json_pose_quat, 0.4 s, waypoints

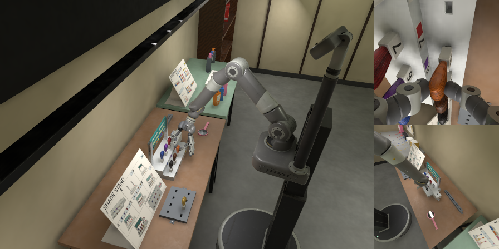R 637 41 967, 20 53 -83, -97 -2 -24, 14, tips 0 -19 175, 30 98 176, 0 18 178, -30 95 176. Base. Camera 76 1270 2100, 31 -75 -58, -92 -40 3
{"arm": {"position": [0.637, 0.041, 0.967], "rotation": [0.273, -0.704, 0.646, 0.109], "gripper": 0.014, "thumb": [0.000, -0.019, 0.175], "index": [0.030, 0.098, 0.176], "middle": [0.000, 0.018, 0.178], "ring": [-0.030, 0.095, 0.176]}, "base": [0.000, 0.000, 0.000]}

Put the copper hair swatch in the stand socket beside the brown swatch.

{"arm": {"position": [0.638, 0.041, 0.960], "gripper": 0.000, "thumb": [0.000, -0.007, 0.171], "middle": [0.000, 0.001, 0.171]}}
